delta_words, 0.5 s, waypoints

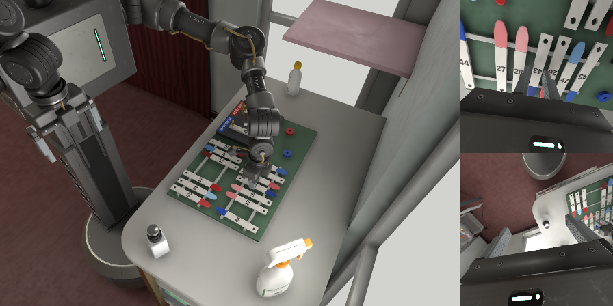R -338 548 486, 0 100 0, 63 0 78, 110. L 102 906 625, 0 100 1, 51 0 86, 25. Base. Camera 952, 2 77 64, 100 -2 0

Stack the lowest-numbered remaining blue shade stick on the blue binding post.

R away 1 L right 2 down 16 away 1 tipaway 0 B500500500
